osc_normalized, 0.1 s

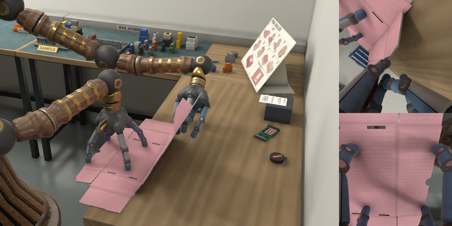R 656 -2 863, 5 0 -100, -69 73 -4, 195, tips 0 -111 178, 110 0 179, 1 110 179, -111 0 179. L 885 120 932, 0 -78 -62, 0 62 -78, 0, tips 0 -26 160, 26 -3 188, -1 -32 188, -32 -4 190. Base. Camera 1182 -1114 1707, -25 84 -49, 96 30 2

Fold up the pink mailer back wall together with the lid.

[0.000, 0.000, 0.000, 0.000, 0.000, 0.000, -0.91, 0.000, 0.000, 0.000, 0.000, 0.000, 0.000, -0.003, -0.006, 0.003, 0.008, 0.004, 0.001, -0.062, -0.049, 0.012, 0.029, 0.010, -0.068, 1.00, 0.000, -0.005, -0.012, 0.000, 0.000, 0.000, 0.001, -0.017, -0.001, 0.000, 0.000, 0.000, 0.000, 0.000, 0.000]
